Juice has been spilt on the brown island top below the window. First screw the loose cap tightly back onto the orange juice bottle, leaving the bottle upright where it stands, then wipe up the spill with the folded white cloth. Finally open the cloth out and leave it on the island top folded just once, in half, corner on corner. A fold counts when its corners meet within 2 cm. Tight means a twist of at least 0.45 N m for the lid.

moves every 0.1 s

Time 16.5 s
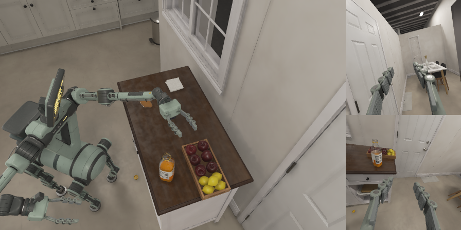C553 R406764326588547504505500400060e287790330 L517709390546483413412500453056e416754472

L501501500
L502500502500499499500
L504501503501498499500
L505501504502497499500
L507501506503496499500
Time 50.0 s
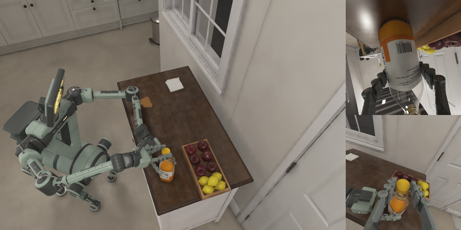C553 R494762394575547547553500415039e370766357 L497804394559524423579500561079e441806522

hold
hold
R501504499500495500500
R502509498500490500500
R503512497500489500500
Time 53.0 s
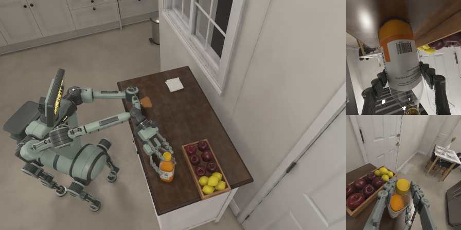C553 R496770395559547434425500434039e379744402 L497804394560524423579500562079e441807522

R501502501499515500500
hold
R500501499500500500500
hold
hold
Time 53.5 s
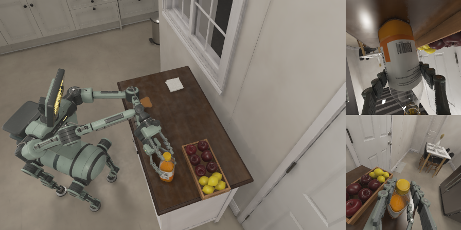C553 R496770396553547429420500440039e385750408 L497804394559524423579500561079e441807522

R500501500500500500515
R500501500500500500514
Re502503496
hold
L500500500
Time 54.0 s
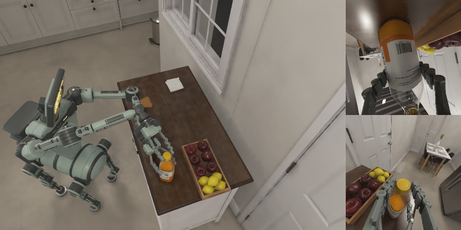C553 R496770396553547429420500440050e385751407 L497804394559524423579500561079e441807522

hold
R500499500500498500500
R500500498500487500500e487487469
R499499498500476500500
R498499497501470500500
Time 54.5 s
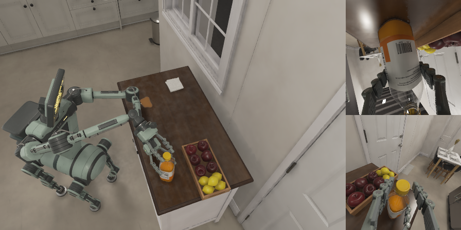C553 R496770395568547444437500423053e379746395 L497804394559524423579500561079e441807522

R498500499501463501500 L500500500
R498501499500459501500
R498500498501460500500
R499500499501463500500
R500499498500465500500
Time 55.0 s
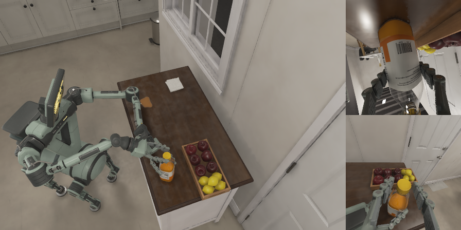C553 R495771394588548502503500400053e364752362 L497804394559524423579500561079e441807522

R501499497500467500500
R501498497501469499500e514552478
R501499497501469499500e524555491
R502501495500470500500e530543509
R502501497500471500475e533524525
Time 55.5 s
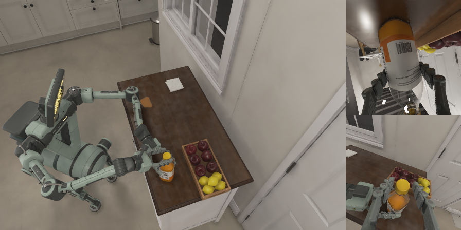C553 R495770392572548550557500418053e373776354 L497804394560524423579500561079e441806522

R501501501501481499500
R500501502501493499500
hold
R500500500 L500500500
hold
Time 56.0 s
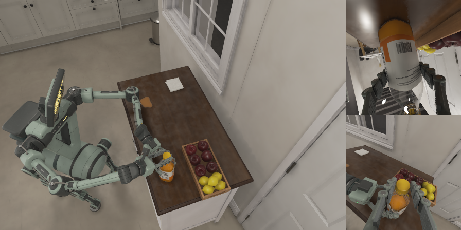C553 R495770393566547559567500425039e378779359 L497804394559524423579500561079e441807522

R500500500500501500500
R500500500499511501500
R500500501499522501500
R499501501500526500500
R499501501500526500500
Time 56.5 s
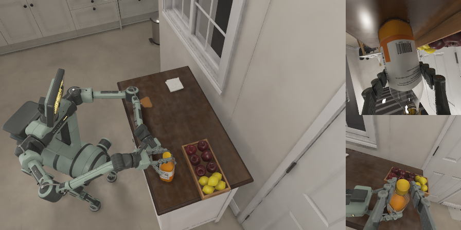C553 R495770393581547534539500408039e371776352 L497804394559523423579500561079e440807522

R499501502500526500500
R500501502500526500500
R500501502500526500500
R501502502500526500500e504471523
R501502502500526500500
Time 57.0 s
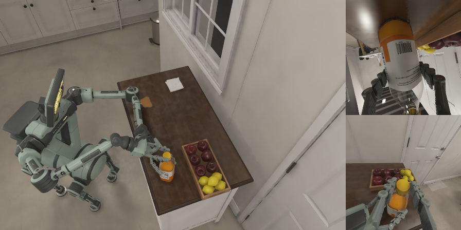C553 R495770394588547490489500401039e368760358 L497804394560523423579500561079e440807522

R501502502500527500500
R502502501500527500500
R502502501500527500500
R502502501500527500500
R502502501500527500500
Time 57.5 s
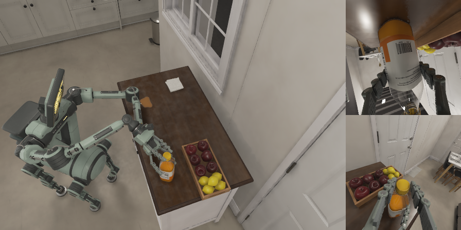C553 R496770395571547448441500419039e378752380 L497804394560524423579500562079e441807522

R502502501500527500500
R502502501500525500500
R501502501500516500500
hold
hold
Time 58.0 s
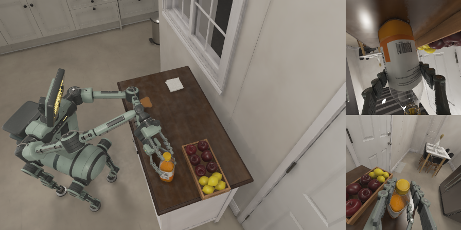C553 R496770395553547429420500440039e388756403 L497804394560524423579500561079e441807522

hold
R501502501500500500515
R501501500500500500514
hold
hold
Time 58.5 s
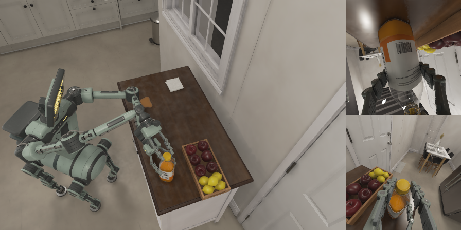C553 R496770395553547429420500441045e388757403 L497804394560524423579500561079e441807522

hold
hold
R500500500500498500500
R500500499500488500500
R499499498500477500500
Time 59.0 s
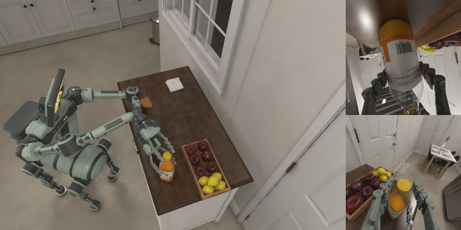C553 R496771395561547436428500431053e386755397 L497804394559524423579500561079e441807522

R497499497501470500500
R498500498501464501500e467498432
R498500498500459501500
R498500498500459500500
R499500498501461500500
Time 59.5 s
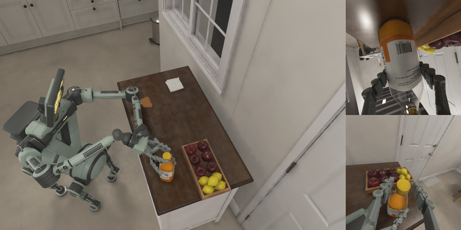C553 R495771394587548490489499401053e370757362 L497804394560524423579500561079e441807522

R500500498501463500500
R500499497500466500500
R501498496500467500500e511538490
R501498497500468499500e521541501
R502500497501470499500e529533515
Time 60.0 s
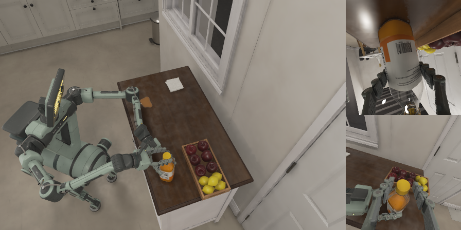C553 R495770393576548544550500414053e372776353 L497804394560524423579500561079e441807522

R501501498501473500475
R500502500500483499500
hold
hold
hold
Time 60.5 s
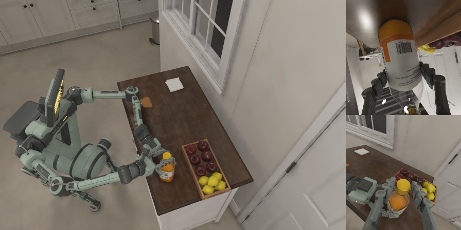C553 R495771392566547559567500426041e379780359 L497804394560524423579500561079e441807522

hold
hold
hold
R500500501500503501500
R500500501500513501500
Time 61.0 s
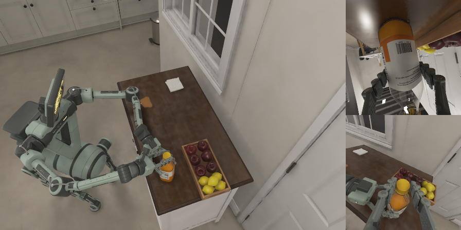C553 R496771393568547556563500422039e379780359 L497804394559524423579500561079e440807522

R499500501500523500500
R498500501500526500500
R499500502500525500500
R500501502500526500500
R500501502501526501500
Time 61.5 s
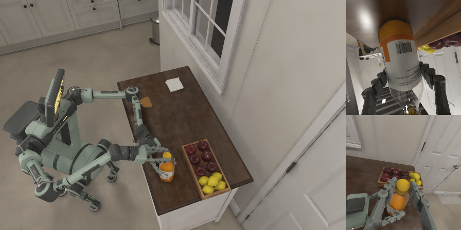C553 R495771394587547515517500402039e369772352 L497804394560523423579500561079e440807522

R500501502501526501500
R501501502500526500500
R501501502500527500500
R501501502501527500500
R502501501501527500500
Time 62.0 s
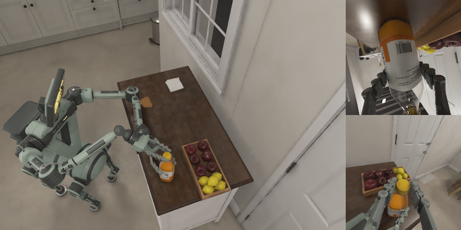C553 R495771395583547471468499405039e374760364 L497804394559523423579500561079e440807522

R502501501501527500500
R502501501501528500500
R502501501501529500500
R502501501500529500500
R501501501500526499500
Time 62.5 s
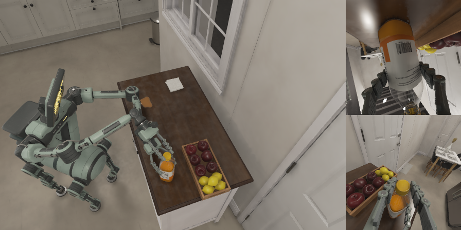C553 R496771395560547435427499432039e386758391 L497804394558523422580501560079e440806523

R499501501500517499500
hold
hold
hold
R499501502501502501521 L501500500501497500525
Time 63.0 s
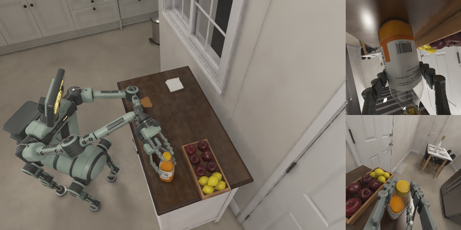C553 R496771395555546430421500438039e389759399 L497804394558523422580501559079e440806523

hold
hold
hold
R499502501
hold
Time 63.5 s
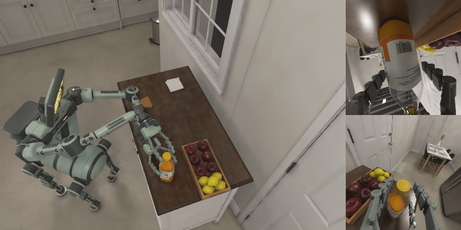C553 R496771396554547430420500439060e389759400 L497804394559524423579500561103e441807522

hold
R500501500500501500500
R500500500
hold
hold
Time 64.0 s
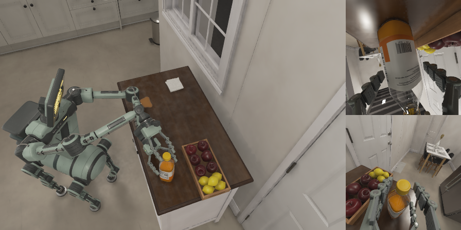C553 R496771396553547429420500440060e390760401 L497804394560524423579500561104e441807522

R498498500 L498499502
R489486500 L487494516
R478473498500499500506 L476489531
R468471490500498500500 L473486539501500501500e492493540
R463479478500496500515 L478488541502499502493e490488540
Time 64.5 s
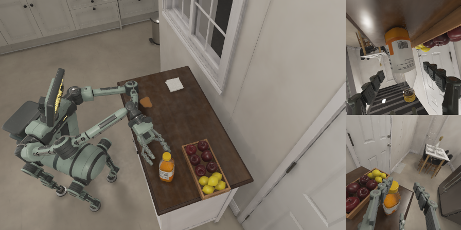C553 R485761393555546430421500438060e384753393 L488799408560525424579500562104e439806534

R459486469501495500500 L494493546503496505500e489485537
R455489466501495501523e459489445 L509498553505493509486
R454491465500494501500 L518499559506491511500
R453492464500494501514 L521499561507490511480
R452496463501495501500 L521503562508490512500
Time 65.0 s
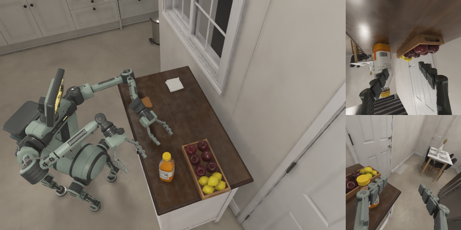C553 R460755374563546437429500429092e361747362 L494798439565542437568506573083e431798553

R453498464501495501512 L520503564507490512493
R452499465500495501500 L517502565507490512500
R455500467500495501500 L516502565507489512492
R473501480 L514502564507489512500e486491518
R492501493 L513503565508490512491
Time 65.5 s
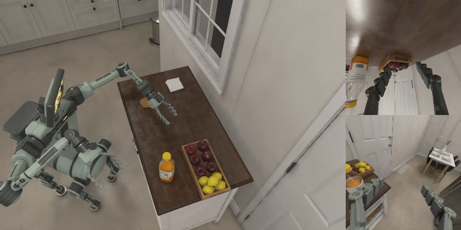C553 R439755360568546443436501423100e337755343 L503799474563564456551509586069e423794566

L513503567508490512500
R501500500500500501500 L511503566507489512491
L508501565507489512500
Re498497501 L507501565507489512492e494492506
L506501566508489512500
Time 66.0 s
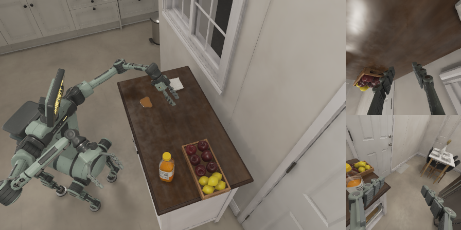C553 R440755360568547443436500424100e337754343 L508800510553581477532506595050e418791572

L504500566508489512492
L503500566508489512500
L503500567508489512491
L501498566508489512500
L500498564508489512491e504486492
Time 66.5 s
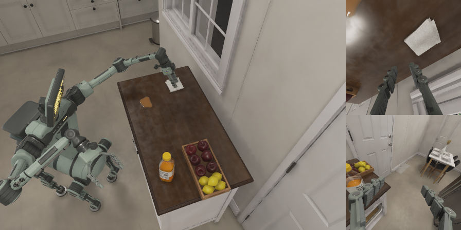C553 R440755360568547443436500424100e337754343 L509799546535593497512498599034e418788570

L499504557507490511500
L499513546506492509494
R500501500 L500528528505495505500
L501537512
L500526504
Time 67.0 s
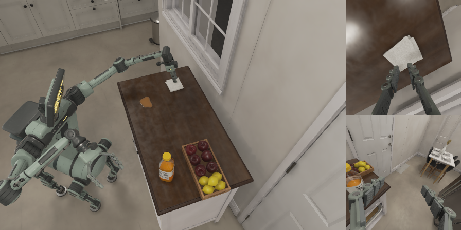C553 R440755360567547443436500424100e337754343 L509812563525597508503491600024e418788571

hold
hold
hold
L499510503500499500486
L497519505500500500476
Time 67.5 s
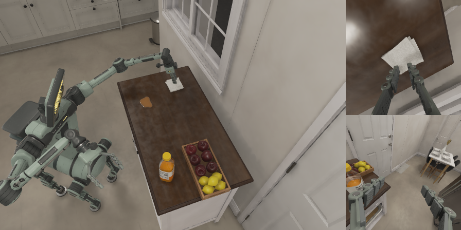C553 R440755360567547443436500424100e337754343 L509815564525597508502491600024e417790572

L497520506
L498516504
L498513502
L499511501
L500510501
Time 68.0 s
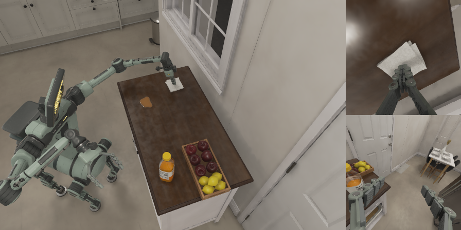C553 R440755360567547443436500424100e337754343 L508823565525596508503491600000e414794576

L498509499500499501500
L489505490499499502500
L478502481499500504500
L473502477499500505500e490499508
L473502476498500505500
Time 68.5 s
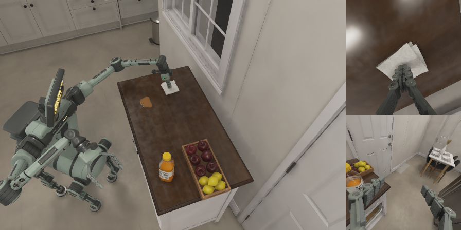C553 R440755360567547443435500424100e337754343 L498824557520598507502492600000e411794579

L473502476498501505500
L472502476498501505500
L472502476498500505500
L473502476498500506500
L474502477498500506500
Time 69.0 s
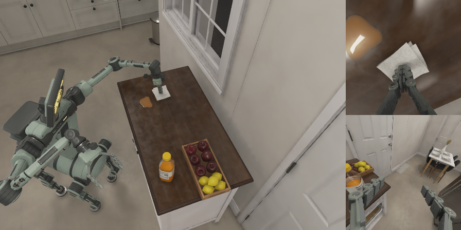C553 R440755360567547443435500424100e337754343 L484825544513599504504495600000e408795582

L475502478498500505500
L477502480499500505500
L480502482499500504500
L483502485498500504500
L484502487499500504500
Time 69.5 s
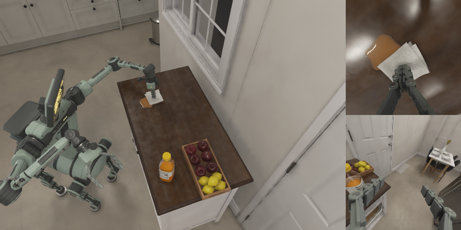C553 R440755360567547443435500424100e337754343 L472825535506600502503498600000e407796583

L485502487499500503500
L486502487499500503500
L486502487499500503500
L486502488499501503500
L486502488499501503500
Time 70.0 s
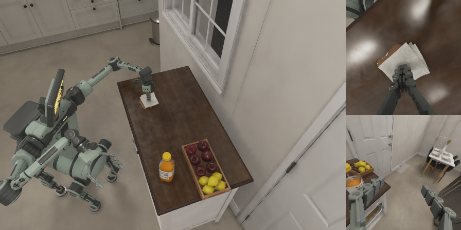C553 R440755360567547443435500424100e337754343 L465825528502600501504499600000e407796583

L487503488499500503500
L492502492
L497502497
hold
hold
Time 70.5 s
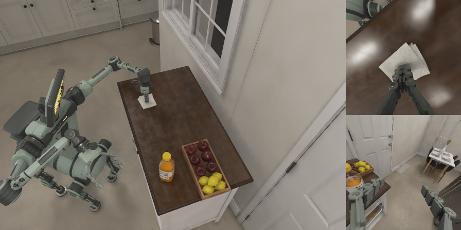C553 R440755360567547443436500424100e337754343 L462825526501600500503500600000e407796582

hold
hold
hold
L499502499
L494502498
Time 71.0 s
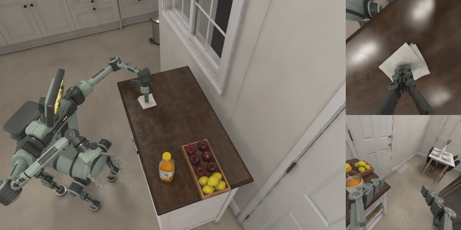C553 R440755360567547443436500424100e337754343 L462825526501600500503500600000e407796582

L488502497
L487502499
L489502502
L495502507
L501502512
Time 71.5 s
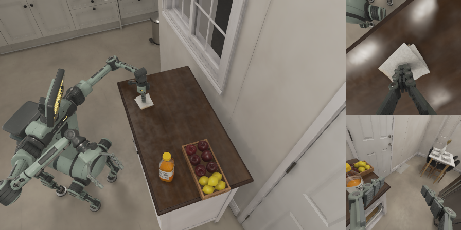C553 R440755359567547443436500424100e337754343 L457825527501600500504500600000e404796585

L506502513
L510502511
L513502507
L514502503
L514502499
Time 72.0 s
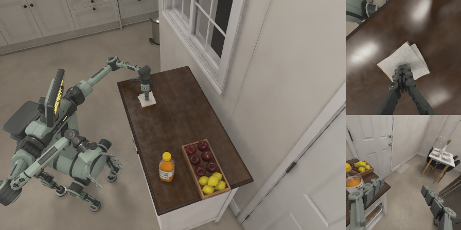C553 R440755360568547443436500424100e337754343 L463825531500600500504500600000e405797584

L514502495
L511502492
L508502489
L505502486
L501502485
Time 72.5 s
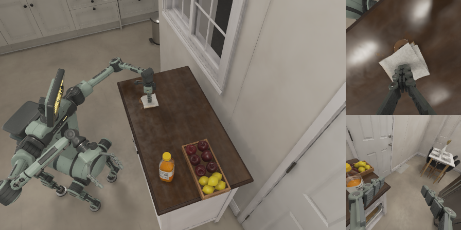C553 R440755360567547443435500424100e337754343 L467825525500600500504500600000e410796580

L496502486
L493502488
L489503490
L487503493
L486502498
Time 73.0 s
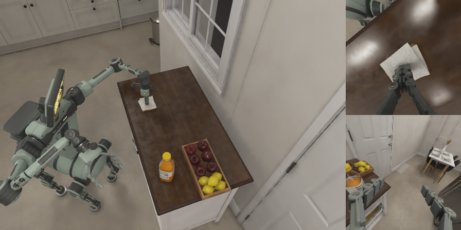C553 R440755360567547443435500424100e337754343 L462825521501600500504500600000e410796580

L485502502
L485502506
L485502508
L487502511
L490502514
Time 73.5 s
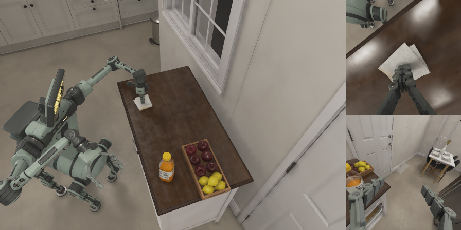C553 R440755360567547443436500424100e337754343 L455825525501600500504500600000e405797584

L494502517
L497502518
L503502519
L509502519
L513502517
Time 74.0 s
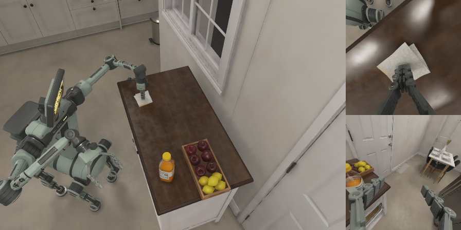C553 R440755360568547443436500424100e337754343 L456825534500600500504500600000e399798588

L515502516
L518502511
L520502505
L521502498
L520502492
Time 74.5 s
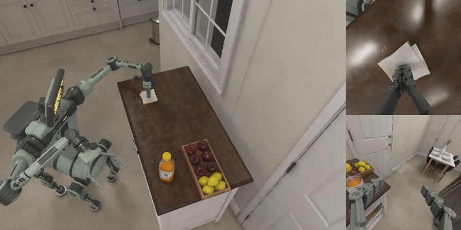C553 R440755360568547443436500424100e337754343 L466825536499600500504500600000e403797585

L518502487
L515502483
L512502480
L510502478
L507502478
